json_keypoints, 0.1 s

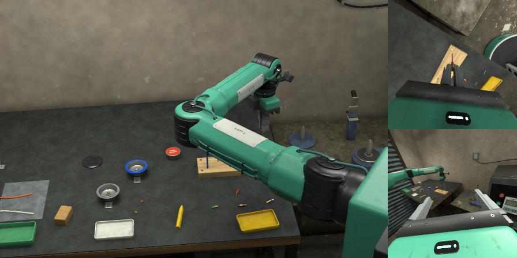R 467 -104 393, 29 96 -7, 96 -28 4, 110. L 536 636 145, 0 0 -100, -57 -82 0, 7. Camera -932 -113 1280, 68 47 -57, 54 -84 -4
{"right": {"points": [433.1, -219.0, 402.0, 405.1, -85.9, 390.8, 529.7, -122.8, 395.8]}, "left": {"points": [536.6, 636.4, 264.7, 528.6, 625.2, 144.7, 543.9, 647.4, 144.6]}}

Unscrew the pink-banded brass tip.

{"right": {"points": [432.9, -219.3, 401.8, 405.0, -86.2, 390.7, 529.5, -123.1, 395.8]}, "left": {"points": [535.7, 636.5, 265.1, 535.6, 626.4, 145.1, 537.0, 646.4, 145.1]}}
